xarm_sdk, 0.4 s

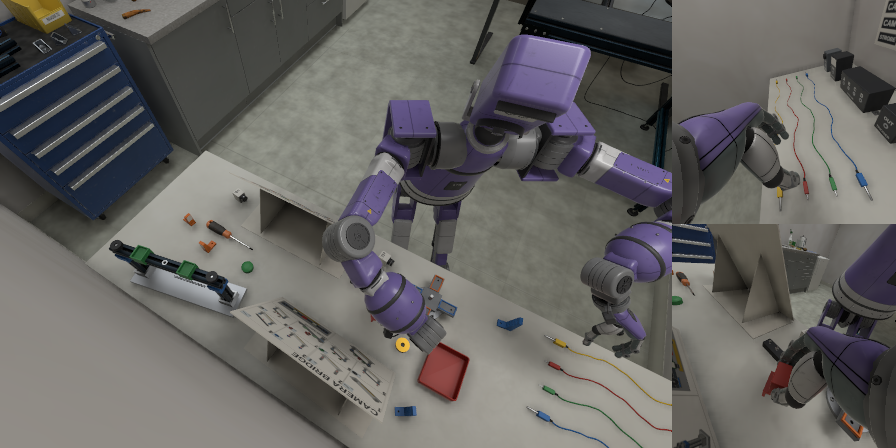R 392 -240 92, 0 -34 -94, -100 1 0, 32, tips 15 23 124, 24 70 125, 7 71 125, -10 43 56. L 516 280 223, 31 -10 -95, -30 -95 0, 54, tips 15 -12 124, 24 -81 125, 6 -81 125, -10 -40 66. Base. Camera 680 -377 1063, -52 1 -85, 0 100 1
right.set_servo_cartesian([392.0, -240.0, 92.4, -179.8, -20.0, -90.8])
right.set_gripper_position(288)
right.move_thumb(14.7, 23.0, 124.1)
right.move_index(24.0, 70.4, 125.2)
right.move_middle(6.8, 70.6, 125.3)
right.move_ring(-10.3, 42.9, 55.5)
left.set_servo_cartesian([515.7, 280.3, 222.5, 179.7, -19.0, -17.6])
left.set_gripper_position(477)
left.move_thumb(14.8, -12.1, 124.4)
left.move_index(23.8, -81.0, 125.1)
left.move_middle(5.9, -81.1, 125.0)
left.move_ring(-9.7, -40.4, 65.7)
base.move(0.0, 0.0, 0.0)

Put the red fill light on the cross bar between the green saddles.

right.set_servo_cartesian([398.1, -248.3, 111.3, -179.9, -20.0, -86.9])
right.set_gripper_position(157)
right.move_thumb(16.7, 46.3, 117.7)
right.move_index(22.8, 58.6, 122.3)
right.move_middle(6.1, 58.8, 121.4)
right.move_ring(-10.3, 42.1, 56.0)
left.set_gripper_position(474)
left.move_thumb(14.8, -12.4, 124.3)
left.move_index(23.8, -80.8, 125.1)
left.move_middle(6.0, -80.9, 125.0)
left.move_ring(-9.7, -40.4, 65.8)
